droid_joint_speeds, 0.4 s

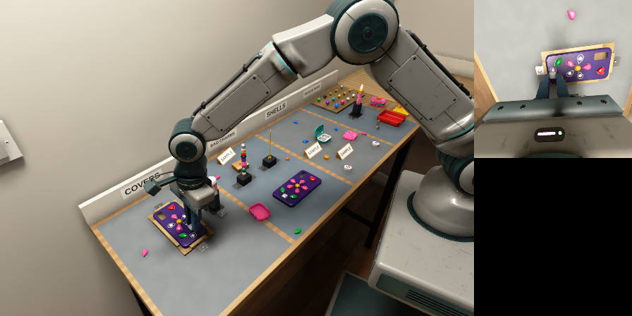R joints -26 43 7 88 -1 46 -42, 561 320 61, 3 10 -99, 96 -28 0, 13. Torso joints 524. Base. Camera 205 657 611, 44 -66 -61, -85 -53 -4

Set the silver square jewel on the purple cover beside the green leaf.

[0.01, 0.06, 0.02, -0.01, -0.02, -0.04, -0.06, 0.91, 0.000, 0.000, 0.000, 0.000]
